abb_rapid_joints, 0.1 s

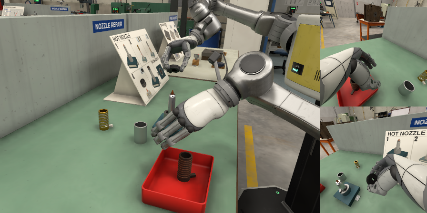R joints 93 69 -81 121 -126 54 -55, 607 -90 170, 23 61 -76, 94 -35 0, 31, tips 15 26 134, 26 73 135, 7 74 135, -11 68 131. L joints 38 57 -37 120 26 -76 115, 703 270 104, 44 -47 -77, -73 -68 0, 48, tips 13 -19 134, 25 -83 136, 6 -83 135, -11 -83 131. Torso joints 645. Camera 811 763 374, -17 -91 -38, -99 16 4
T_ROB_R: MoveAbsJ [92.6,68.5,-81.2,121.2,-126.4,54.1,-55.1], vmax, fine, tool0;
T_ROB_R: g_MoveTo 31.3;
T_ROB_R: Set_thumb [14.5,26.1,134.0];
T_ROB_R: Set_index [25.7,73.1,135.5];
T_ROB_R: Set_middle [6.8,74.1,135.2];
T_ROB_R: Set_ring [-11.2,68.0,131.4];
T_ROB_L: MoveAbsJ [38.1,57.4,-37.0,120.0,26.0,-76.2,115.3], vmax, fine, tool0;
T_ROB_L: g_MoveTo 48.1;
T_ROB_L: Set_thumb [13.3,-18.6,134.1];
T_ROB_L: Set_index [24.6,-82.8,135.7];
T_ROB_L: Set_middle [6.4,-83.0,135.2];
T_ROB_L: Set_ring [-11.2,-82.9,131.4];
Set_torso [645.3];

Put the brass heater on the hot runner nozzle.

T_ROB_R: MoveAbsJ [92.7,68.6,-81.2,121.3,-126.2,54.0,-55.2], vmax, fine, tool0;
T_ROB_R: g_MoveTo 16.9;
T_ROB_R: Set_thumb [17.5,49.9,127.0];
T_ROB_R: Set_index [23.5,57.7,130.8];
T_ROB_R: Set_middle [6.6,67.1,133.1];
T_ROB_R: Set_ring [-11.2,68.7,131.4];
T_ROB_L: MoveAbsJ [44.0,54.1,-39.9,112.2,31.8,-67.5,106.6], vmax, fine, tool0;
T_ROB_L: g_MoveTo 48.6;
T_ROB_L: Set_thumb [13.5,-18.3,133.9];
T_ROB_L: Set_ring [-11.1,-82.9,131.3];
